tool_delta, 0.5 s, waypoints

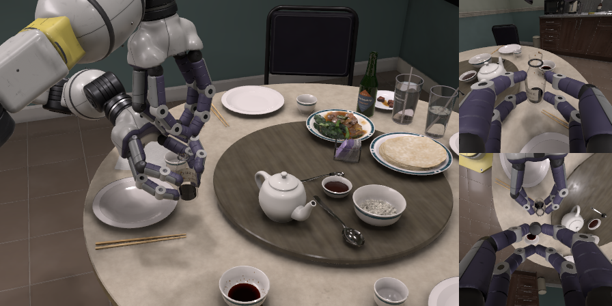R -102 594 1040, 17 98 -12, 77 -6 63, 22, tips 30 -24 234, 29 24 234, -29 9 233, -29 -10 233. L -107 772 1090, 65 36 -67, -73 7 -68, 38, tips 30 31 233, 29 -33 233, -29 -33 233, -29 32 234. Camera 1683, 0 54 84, 100 0 0

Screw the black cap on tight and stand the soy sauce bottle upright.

R539522545506503496485t500519492i499471486m500473487r500526487 L497501485500507491485t500483494i500528490m500528490r500470489
